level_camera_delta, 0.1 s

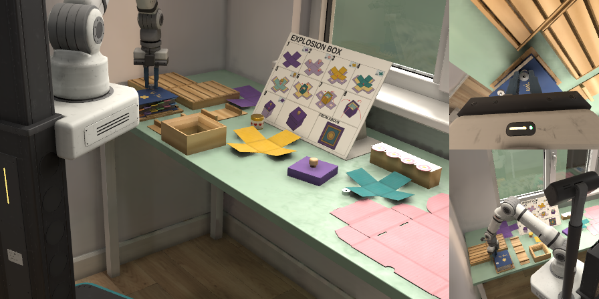R -229 671 2074, 0 100 1, 100 0 -2, 19. Base. Camera 713, 1 40 92, 100 -3 0

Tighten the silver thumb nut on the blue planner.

R500501500500499500515 B500500500
